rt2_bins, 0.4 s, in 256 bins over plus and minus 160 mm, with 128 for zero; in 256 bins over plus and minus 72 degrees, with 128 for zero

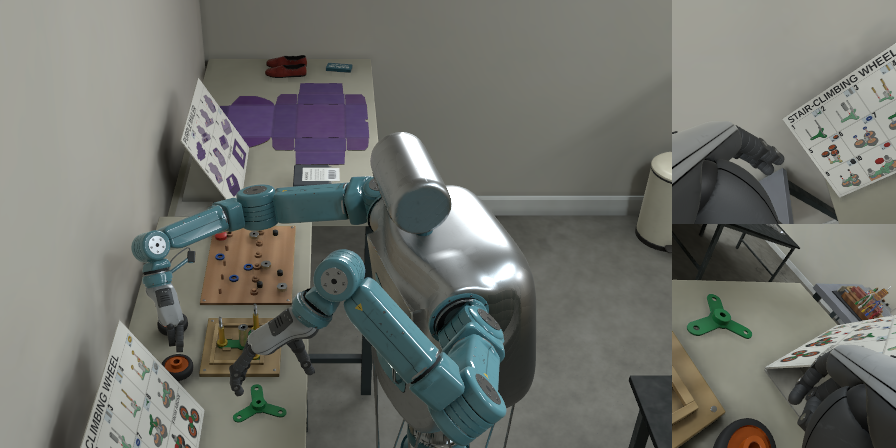R 578 -171 87, -4 0 -100, -1 100 0, 32, tips 15 14 109, 16 79 109, 6 43 74. L 464 328 422, 0 0 -100, -100 0 0, 96, tips 15 12 123, 21 -106 124, 4 -106 125. Base. Camera 668 1327 1437, -24 -78 -58, -96 29 0

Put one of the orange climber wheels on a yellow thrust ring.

0 133 130 124 128 126 125 170 128 128 128 128 128 128 128 128 128 128 128 128 128 128 128 0 128 128 128 128 128 128 128 128 128 128 128 128
